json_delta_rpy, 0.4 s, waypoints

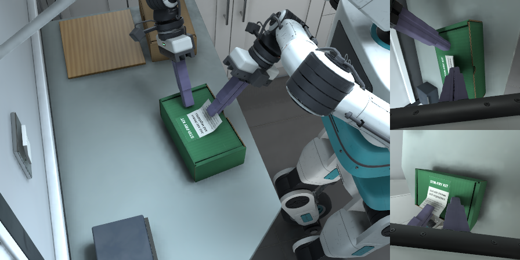R 475 -105 1004, -14 52 -84, 23 -81 -53, 0. L 420 -52 1021, 62 17 -77, -74 -21 -64, 0. Base. Camera 577 657 1931, -9 -58 -81, -99 15 0

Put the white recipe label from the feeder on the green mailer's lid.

{"right": {"position": {"x": -0.2, "y": 0.1, "z": -6.6}, "rotation": {"roll": -0.4, "pitch": 0.3, "yaw": 0.0}}, "left": {"position": {"x": -0.7, "y": -0.6, "z": -6.7}, "rotation": {"roll": 0.0, "pitch": 0.1, "yaw": 0.0}, "grip": 0.11}, "base": {"forward": 0.1, "left": 0.0, "turn_left": 0.0}}
